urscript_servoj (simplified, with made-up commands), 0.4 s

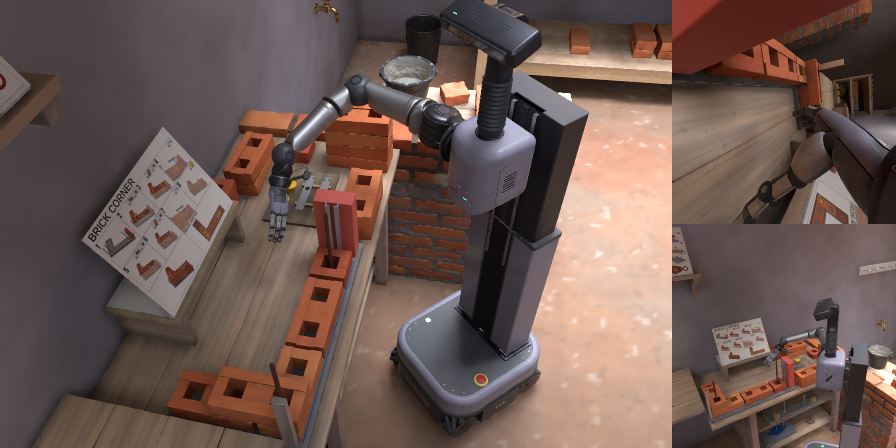R joints 101 78 64 94 -61 -38 -77, 521 -316 150, 37 -15 -92, 37 93 0, 81, tips 13 -28 92, 18 107 92, 3 107 94, -11 108 90. Torso joints 756. Base. Camera 898 800 1344, -32 -62 -72, -85 52 -7
servoj([1.7655, 1.3680, 1.1186, 1.6436, -1.0643, -0.6690, -1.3458])
rq_move(0)
set_thumb([0.013, -0.028, 0.092])
set_index([0.018, 0.107, 0.092])
set_middle([0.003, 0.107, 0.094])
set_ring([-0.011, 0.108, 0.090])
set_torso([0.756])
set_base([0.000, 0.000, 0.0000])

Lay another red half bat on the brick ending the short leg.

servoj([1.7630, 1.3736, 1.1203, 1.6400, -1.0548, -0.6716, -1.3590])
set_base([-0.002, -0.013, -0.0582])
